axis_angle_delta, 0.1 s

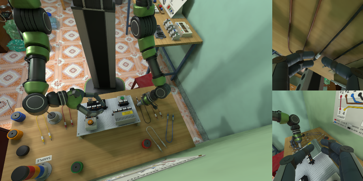R 501 53 248, 25 91 -34, 96 -26 0, 16, tips 0 -17 145, 12 16 146, -12 16 146. L 351 307 8, -42 -6 -90, 58 -79 -22, 15, tips 0 17 130, 12 -15 131, -12 -15 131. Base. Camera 733 119 801, -49 16 -86, 9 99 13

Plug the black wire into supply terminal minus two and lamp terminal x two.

right gripper: 1.6; thumb: 0.0 0.0 0.0; index: 0.0 0.0 0.0; middle: 0.0 0.0 0.0
left position: 0.0 0.0 -0.3; gripper: 1.6; thumb: 0.0 0.0 0.0; index: 0.0 0.0 0.0; middle: 0.0 0.0 0.0
base: 0.0 0.0 0.0
